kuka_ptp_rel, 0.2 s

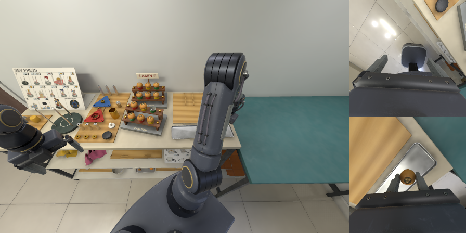R joints 22 21 -59 106 19 45 -5, 178 -570 63, 0 1 -100, -99 -12 0, 42. L joints -22 16 -2 95 -19 77 26, 420 148 250, 0 0 -100, 0 -100 0, 110. Torso joints 537. Base. Head -41 50. Camera 30 -52 687, 48 -42 -77, -66 -75 0

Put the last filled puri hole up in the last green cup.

R: PTP_REL {A1 -12.50, A2 -2.49, A3 -4.12, A4 2.10, A5 -5.81, A6 0.55, A7 11.08}
R: GRIP(41.2)
L: PTP_REL {A1 -0.02, A2 -0.05, A3 0.01, A4 0.04, A5 -0.01, A6 0.00, A7 0.03}
